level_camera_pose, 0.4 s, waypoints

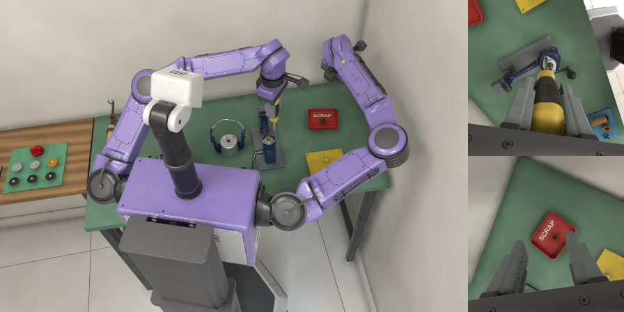R 243 1054 1021, 13 93 34, 67 17 -72, 48. L 26 989 858, 0 100 0, -51 0 -86, 30. Base. Camera 1281, -8 82 57, 100 9 0
R561763505513593534567517428048 L507747464500600500449500414030 B500500500

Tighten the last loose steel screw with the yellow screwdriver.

R561764505 L507748464500600500408500462000
